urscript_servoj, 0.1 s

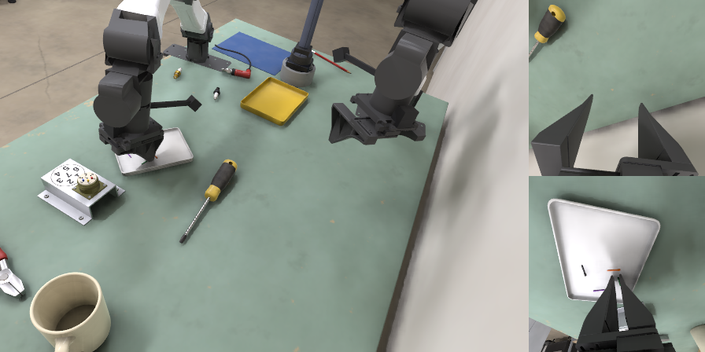R joints 13 48 60 65 96 34, 509 -191 17, 15 -7 -99, 38 93 -1, 10. L joints 12 28 59 87 89 52, 428 182 166, 10 -4 -99, -64 76 -10, 75. Camera 974 135 555, -69 -12 -71, -32 94 15
servoj([0.2223, 0.8299, 1.0520, 1.1327, 1.6736, 0.6010]) # right
rq_move(221) # right
servoj([0.2111, 0.4900, 1.0259, 1.5191, 1.5519, 0.9142]) # left
rq_move(0) # left

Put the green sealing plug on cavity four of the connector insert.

servoj([0.2221, 0.8345, 1.0375, 1.1415, 1.6736, 0.6012]) # right
